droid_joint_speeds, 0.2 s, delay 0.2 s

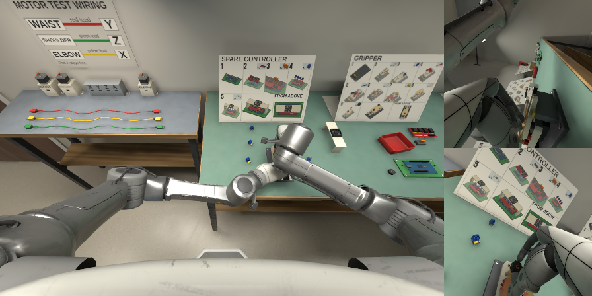R joints 21 41 -48 119 5 -87 72, 564 -228 916, 3 -3 -100, 97 -23 4, 12, tips 16 31 122, 18 70 123, 7 48 68, -11 45 61. L joints 40 14 -89 89 -52 -37 59, 482 -224 918, 74 -32 -59, 0 88 -48, 0, tips 23 -48 87, 18 -53 135, 7 -47 80, -11 -43 71. Torso joints 843. Base. Head 0 55. Camera 125 0 1531, 57 0 -82, 0 -100 0

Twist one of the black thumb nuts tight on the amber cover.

[0.50, 0.65, -0.45, -0.17, 1.52, 1.39, -1.85, 0.85, 0.000, 0.000, 0.000, 0.000, 0.000, 0.000, 0.000, -0.005, 0.033, 0.000, -0.004, 0.026, 0.00, 0.00, 0.00, 0.00, 0.00, 0.00, 0.00, 1.00, 0.000, 0.000, 0.000, 0.005, 0.003, 0.000, 0.000, 0.000, 0.000, 0.000, 0.000, 0.000, 0.000, 0.000, 0.000, 0.00, 0.00, 0.00]
